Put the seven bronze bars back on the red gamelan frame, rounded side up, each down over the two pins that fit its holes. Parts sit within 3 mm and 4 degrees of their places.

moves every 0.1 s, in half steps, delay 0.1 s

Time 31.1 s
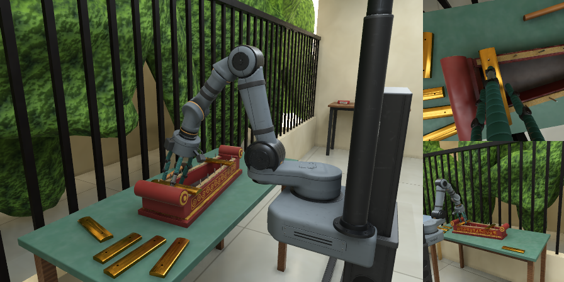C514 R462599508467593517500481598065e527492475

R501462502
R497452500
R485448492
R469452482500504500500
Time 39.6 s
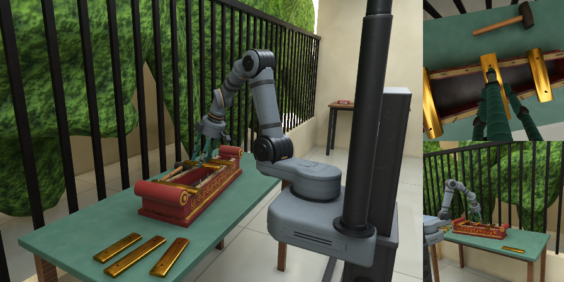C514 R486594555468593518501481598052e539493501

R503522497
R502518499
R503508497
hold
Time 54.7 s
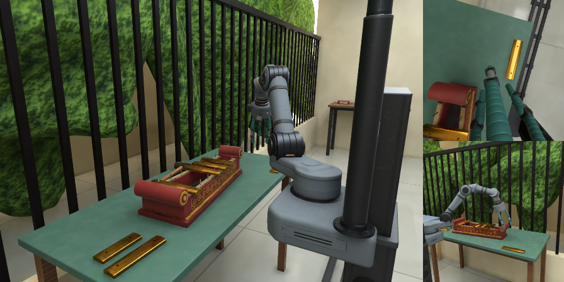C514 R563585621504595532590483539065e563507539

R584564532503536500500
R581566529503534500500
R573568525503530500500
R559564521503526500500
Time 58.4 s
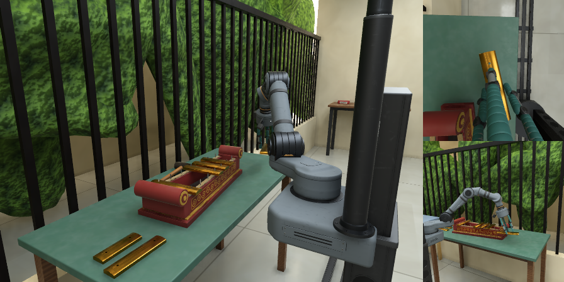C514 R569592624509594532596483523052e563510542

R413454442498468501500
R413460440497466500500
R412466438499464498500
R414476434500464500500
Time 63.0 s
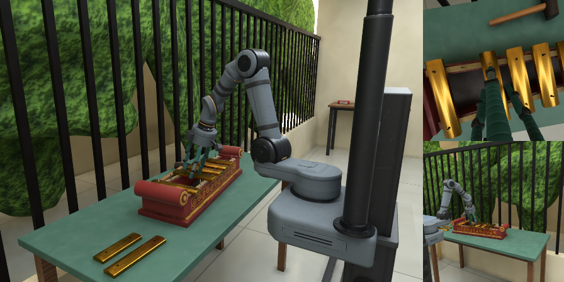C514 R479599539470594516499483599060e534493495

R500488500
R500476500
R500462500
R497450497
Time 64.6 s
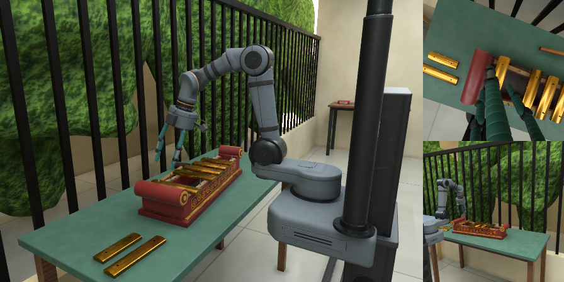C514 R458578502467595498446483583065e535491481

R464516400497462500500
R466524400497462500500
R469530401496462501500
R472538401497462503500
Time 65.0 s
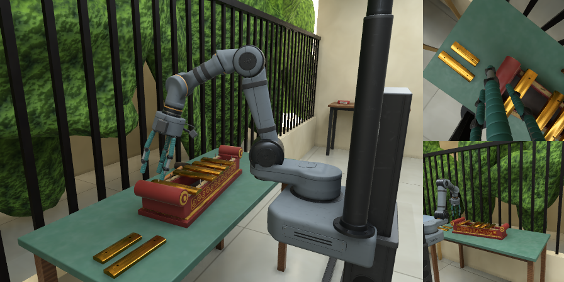C514 R450582477471595487423485562065e525493477

R476546403498462501500
R482552403498462501500
R483558408498464501500
R487564412500464503500
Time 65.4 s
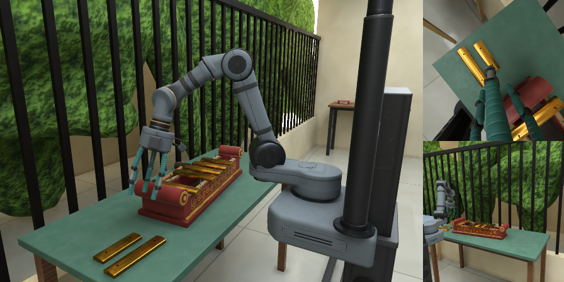C514 R446592456475594478409485538065e515496472

R489566418498466504500
R491564427498470504500
R494558443500476503500
R497552456500482503500
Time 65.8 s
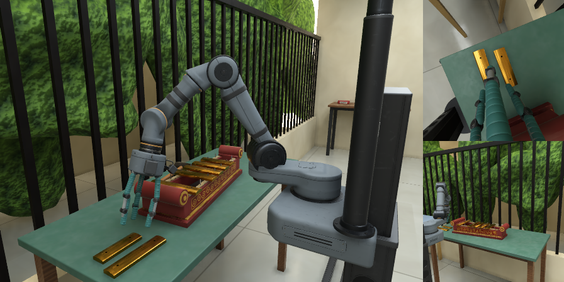C514 R444606439480594472402483515065e504501465

R498538476498490501500
R499526493
R498512501
R501506502
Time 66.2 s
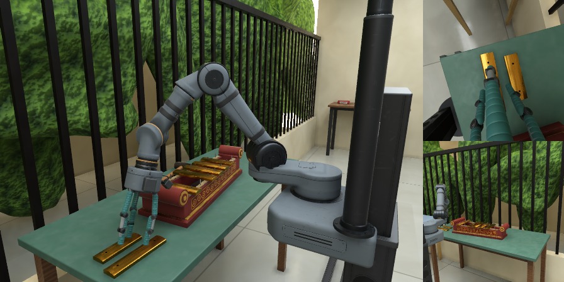C514 R443614434481594471402483508065e500505464

hold
hold
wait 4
R498502501
hold
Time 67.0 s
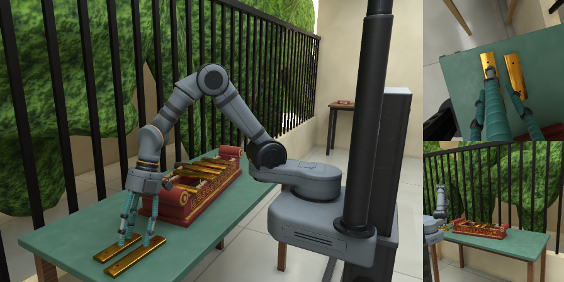C514 R443614435481594471402483509065e500505464

hold
hold
R505516496
R508532491500502500500e484506484
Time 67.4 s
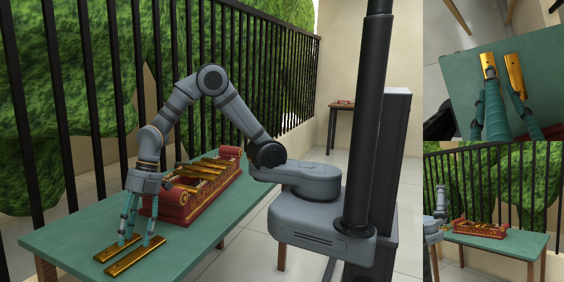C514 R443614435481594471402483509065e499505464

R506538492e480512485
R502536496503502500475e484516493
R500526500e489516499
R500514500500500500500e493508501
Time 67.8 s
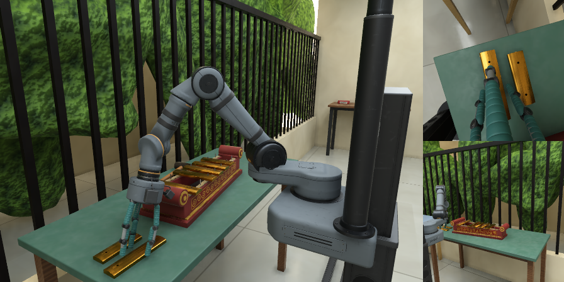C514 R444622433481594472402483510061e496508462

Re496502501
R500502500
hold
hold
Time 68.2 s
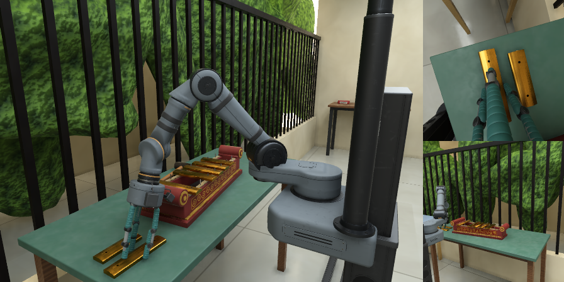C514 R444623433481594472402483510052e495508462

R500492500
R500480500
R499462498
R498444501498502501500
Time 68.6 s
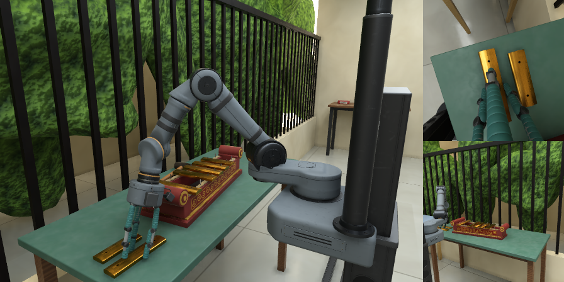C514 R444622433481594471402483509052e496508462

R500424513498508501500
R499416527500516500500
R501412538501524502500
R500412547501530502500
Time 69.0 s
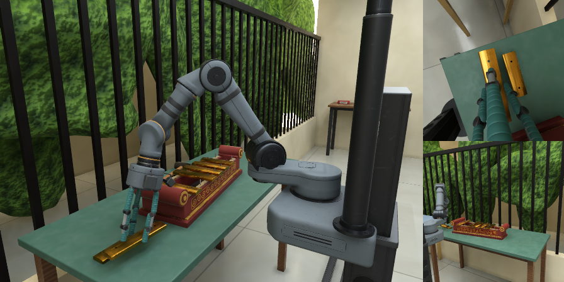C514 R444609436480594473403484515052e504501464

R503412557500534500500
R504414567500538500500
R508422579500540500500
R514430585500538500500
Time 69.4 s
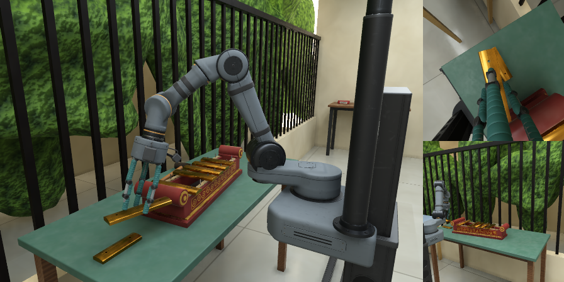C514 R445589450473594480411484542052e519493468

R519444591500538500500
R523454596500538503500
R525464599500538503500e540494514
R529474601501538502500e533496512
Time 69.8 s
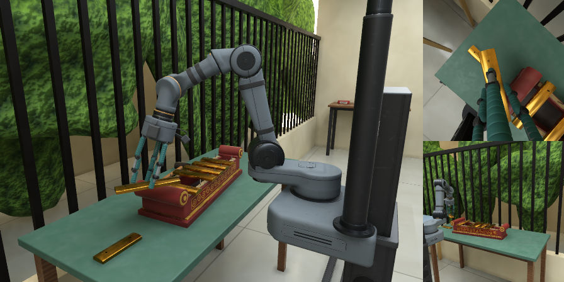C514 R448579470468594488426483565052e529491472

R533484595500538500500
R535490598500538500500
R538496593500538500500
R539502590502538499500
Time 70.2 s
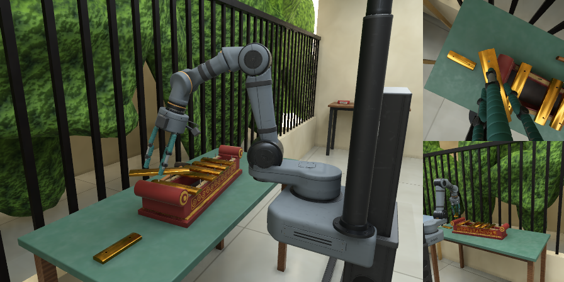C514 R455577491466594497447483583052e535491476

R539508582502536499500
R538512580502536499500
R539514572500534500500
R537516566500534500500
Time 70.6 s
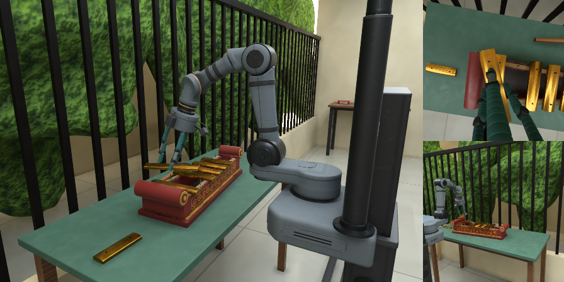C514 R462580509466594507472483595052e537490479

R533518556500532500500
R528520547502528499500
R524520535502520499500
R519518526500516500500
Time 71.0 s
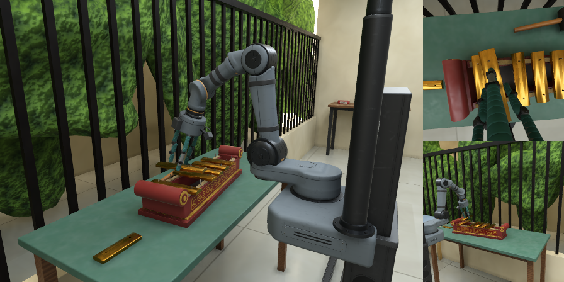C514 R468585520468594514492483598052e537491480

R512516514
R505514503
R502508499502500499500
hold
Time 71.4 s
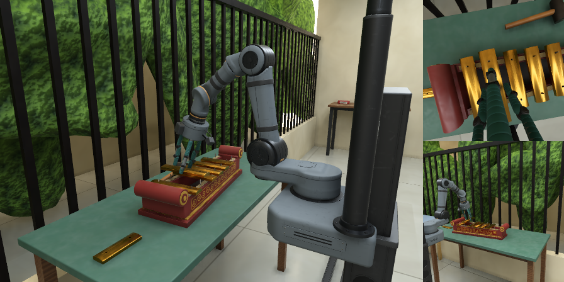C514 R470590524469594516499483599052e535491482

hold
R502494499
hold
hold
hold
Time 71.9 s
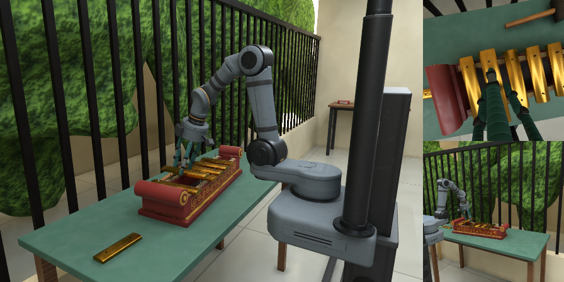C514 R470590523469594517499482598052e534491482

hold
R503494497
hold
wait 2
R503498500
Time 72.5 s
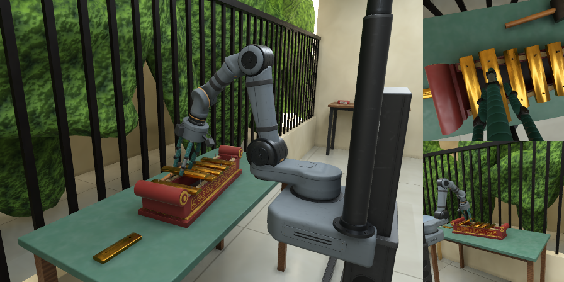C514 R470590523469594517499482598052e535491482

R504504499500502500500
R504512499
R503516497
R502518499
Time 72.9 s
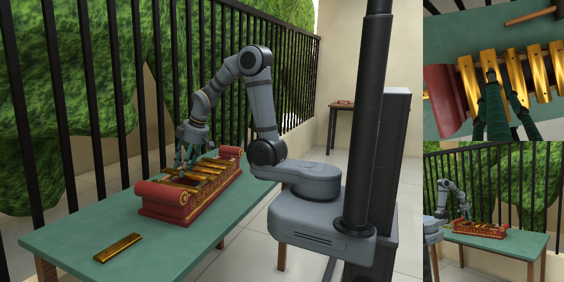C514 R471594523470594517500482598052e533491483

R502518499
R503520497
R503516497
R503506497
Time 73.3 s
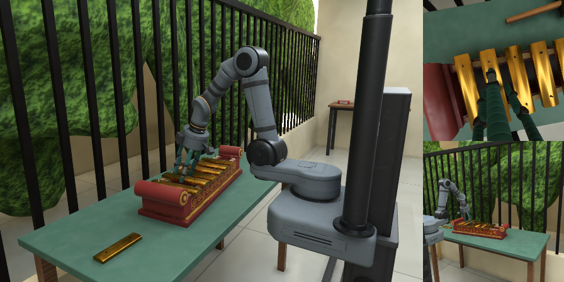C514 R471599523469594517500482598052e530492485

hold
hold
R500500500500500500510
R500500500500500500508
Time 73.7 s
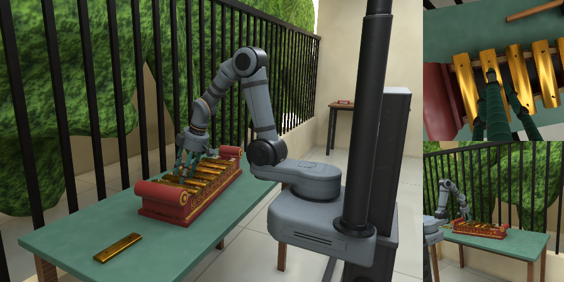C514 R470599523469594517500482598054e530492485

hold
hold
R502494499499500498505
R502484499
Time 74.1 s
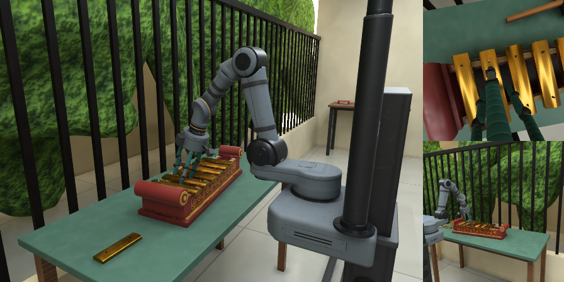C514 R471599523470594517500483598060e530492485

R503470500500500500500
R500456500
R495448497500496500500
R487450487500488500500
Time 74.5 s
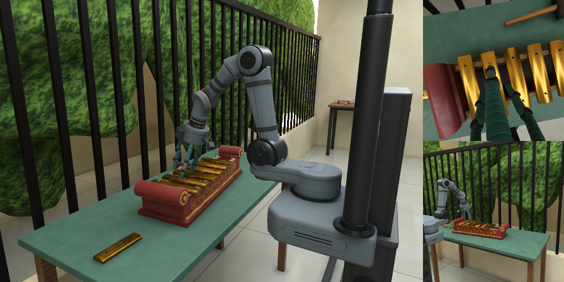C514 R471592523469594517500482598065e534491483

R479456478500482500500
R472462469502476499500
R465466461502470499500
R459470454500466500500
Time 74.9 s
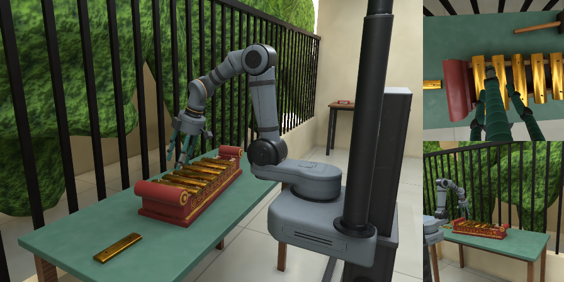C514 R465581516468594512482481597065e536491480

R455474446500464503500
R453478440500462503500
R452484436497462503500
R448490431497462503500
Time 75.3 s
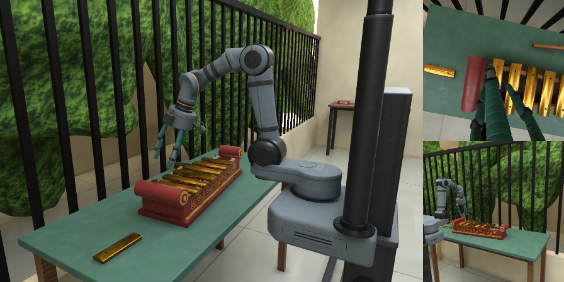C514 R455577504465593502457481588065e534491480

R449496426497462503500
R450500422497462503500
R452508420495462504500
R452518418494462502500
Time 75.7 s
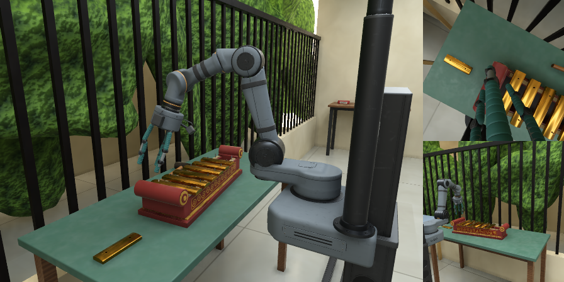C514 R445577487464593490434482573065e526492480

R455526418494462502500
R458534415497462503500
R462544417497462503500
R465552420497464503500
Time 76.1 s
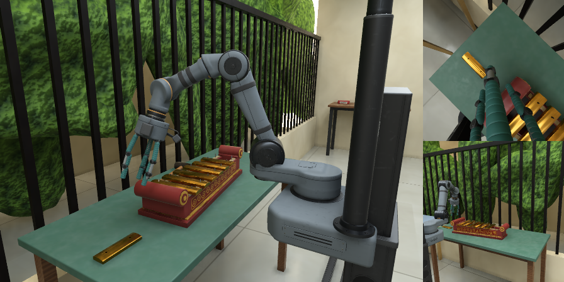C514 R436584469469592478416484551065e514496478

R467560423498462504500
R471566425497462505500
R476572431498464504500
R481572443499466506500
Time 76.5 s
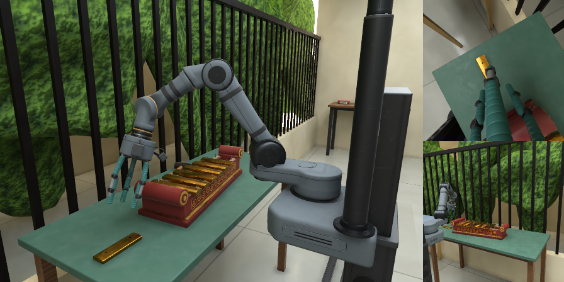C514 R431596454474591469406483529065e505501476

R485568450499470506500
R488560463499476506500
R492550475501484504500
R496534493
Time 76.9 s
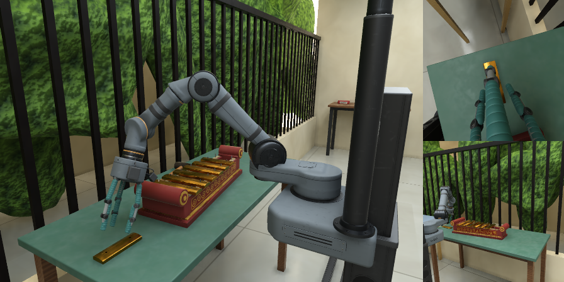C514 R428611443478591464402480508065e493511472

R500518500
R501510502
hold
hold
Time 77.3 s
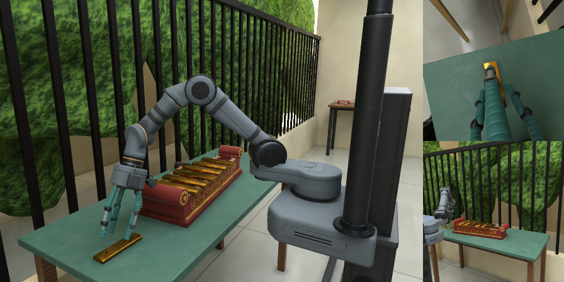C514 R428614443478591464403479508065e492512472

hold
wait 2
R498500501
hold
hold
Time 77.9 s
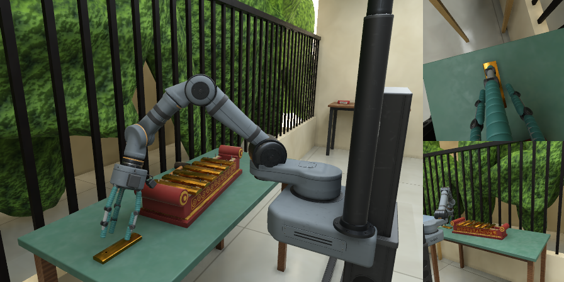C514 R427614443477591465403479508065e492512472

hold
R502516499e491504495
R502532499e485510494
R502540499
R500536500500500500475
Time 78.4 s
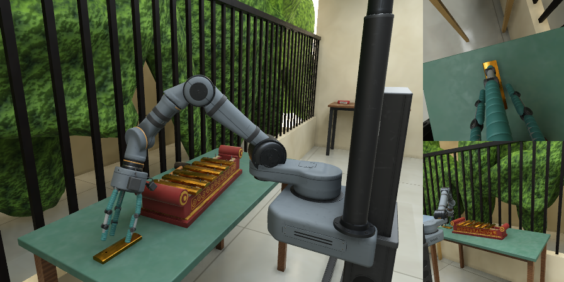C514 R427617443477591464403479508065e490513472

R500524500
R502514499
R501506502
hold
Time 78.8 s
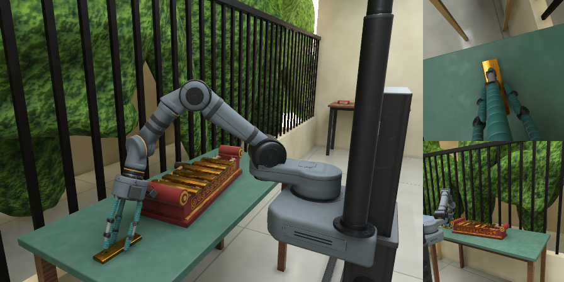C514 R428622443478591464403479508053e488516472

hold
R500494500
R500482500
R500462500
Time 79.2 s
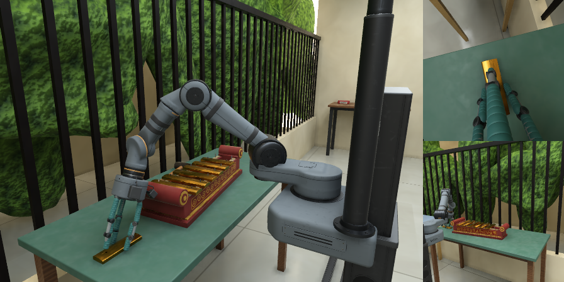C514 R428623443478591464403479508052e488516472

R500444503
R506432510500504500500
R511428519500508500500
R519426529500512500500
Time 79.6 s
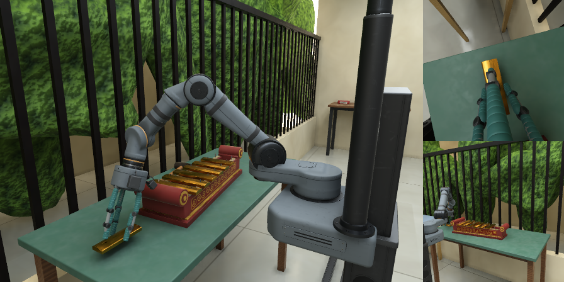C514 R428611445477591465403479510052e495509472

R522424536500514500500
R526424544500516500500
R529424551500518500500
R536428559502522499500
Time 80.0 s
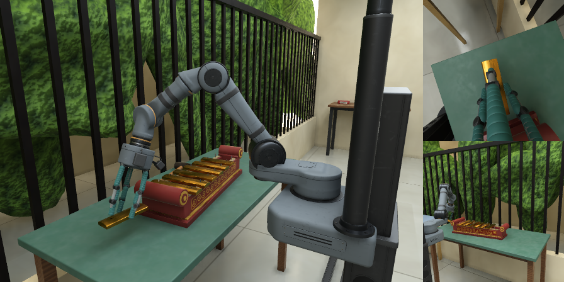C514 R432598451474591468404479519052e503502474

R538434565502524499500
R542442569502526499500
R543452573500526500500
R545462579500528500500
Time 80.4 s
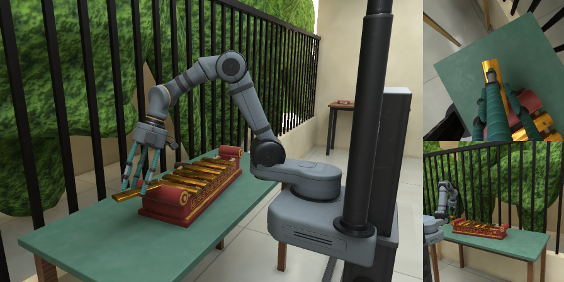C514 R441583467469592475409479537052e521494479

R548470582499528498500
R548478585500528497500
R550486588502530499500
R552492587502530499500
